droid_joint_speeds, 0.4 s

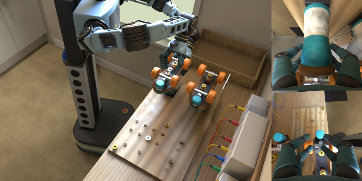R joints 125 29 -120 97 -66 108 80, 425 -218 314, -21 -49 -84, -92 39 0, 33, tips 19 -25 131, 19 25 131, -19 19 133, -19 -19 133. L joints 67 26 -82 76 -55 61 12, 466 -51 155, -28 -77 -57, 94 -34 0, 66, tips 19 41 131, 19 -41 131, -19 -42 131, -19 42 131. Torso joints 718. Base. Camera 419 -1084 1118, -11 65 -75, 98 19 2

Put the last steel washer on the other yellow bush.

[-0.10, -0.59, 0.11, -0.15, -0.22, -0.27, -0.56, 0.70, 0.000, 0.000, 0.000, 0.000, 0.000, 0.000, 0.000, 0.000, 0.000, 0.000, 0.000, 0.000, -0.01, 0.00, 0.00, -0.01, 0.00, 0.00, -0.01, 0.54, 0.000, 0.000, 0.000, 0.000, 0.000, 0.000, 0.000, 0.000, 0.000, 0.000, 0.000, 0.000, 0.004, 0.000, 0.000, 0.000]
